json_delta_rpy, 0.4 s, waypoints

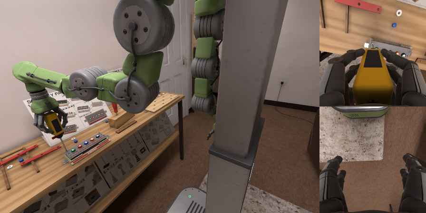R 65 -423 609, 0 0 -100, 100 -1 0, 126, tips 18 -74 147, 18 74 147, -18 74 147, -18 -74 147. L 577 362 1000, -1 0 -100, 19 -98 0, 32, tips 19 24 146, 18 -24 146, -18 -25 146, -18 26 146. Base. Camera -181 475 1330, 60 -68 -43, -78 -62 -9

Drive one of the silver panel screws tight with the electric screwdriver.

{"right": {"position": {"x": 0.4, "y": 0.2, "z": 0.3}, "rotation": {"roll": -0.1, "pitch": 0.1, "yaw": 0.0}, "index": {"index_x": 0.0, "index_y": -0.1, "index_z": 0.0}, "middle": {"middle_x": 0.0, "middle_y": -0.1, "middle_z": 0.0}, "ring": {"ring_x": 0.0, "ring_y": 0.1, "ring_z": 0.0}}, "left": {"position": {"x": -1.1, "y": -0.4, "z": -8.4}, "rotation": {"roll": -0.3, "pitch": 0.2, "yaw": 0.0}, "grip": 0.14, "thumb": {"thumb_x": -0.4, "thumb_y": -24.8, "thumb_z": -10.3}, "index": {"index_x": 1.0, "index_y": 35.8, "index_z": -16.8}, "middle": {"middle_x": 0.5, "middle_y": 37.3, "middle_z": -17.5}, "ring": {"ring_x": 1.0, "ring_y": -38.0, "ring_z": -17.0}}, "base": {"forward": 0.0, "left": 0.1, "turn_left": 0.0}}
